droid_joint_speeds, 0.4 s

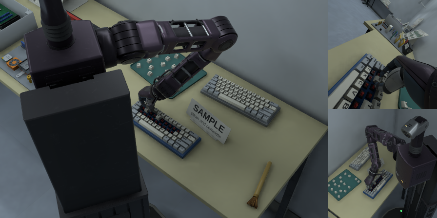R joints 34 76 -111 119 -40 -34 101, 234 -244 44, 1 0 -100, 88 47 1, 11, tips 12 23 104, 12 56 105, 5 37 59, -8 35 52, -18 33 47. Torso joints 809. Base. Camera -781 -10 1260, 62 -18 -76, -31 -95 -2

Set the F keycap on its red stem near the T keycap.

[0.27, 0.10, 0.11, 0.05, 0.63, 0.00, -0.19, 0.86, 0.000, 0.000, 0.000, 0.000, 0.000, 0.000, 0.001, 0.000, 0.003, 0.000, 0.000, 0.003, 0.000, 0.000, 0.003, 0.000, 0.000, 0.000, 0.000]
